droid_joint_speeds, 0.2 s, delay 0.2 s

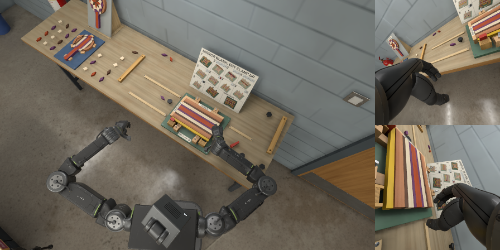R joints 77 57 -83 113 33 -65 45, 587 -235 141, 30 -28 -91, 93 31 21, 37, tips 12 14 104, 20 64 105, 5 64 106, -9 34 55, -18 33 50. L joints 111 69 -101 115 73 -69 49, 523 290 231, 0 0 -100, -100 0 0, 40, tips 13 -13 105, 20 -66 105, 6 -65 105, -8 -34 55, -18 -33 50. Torso joints 736. Base. Camera 104 -97 1355, 39 4 -92, 8 -100 0

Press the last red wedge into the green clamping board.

[-0.02, 0.41, -0.12, 0.15, -0.14, 0.19, -0.66, 0.54, 0.000, 0.000, 0.000, 0.000, 0.000, 0.000, 0.000, 0.000, 0.000, 0.000, 0.000, 0.000, 0.000, 0.000, 0.000, 0.00, 0.00, 0.00, 0.00, 0.00, 0.00, 0.00, 0.50, 0.000, 0.000, 0.000, 0.000, 0.000, 0.000, 0.000, 0.000, 0.000, 0.000, 0.000, 0.000, 0.000, 0.000, 0.000, 0.000, 0.000, 0.000, 0.00]
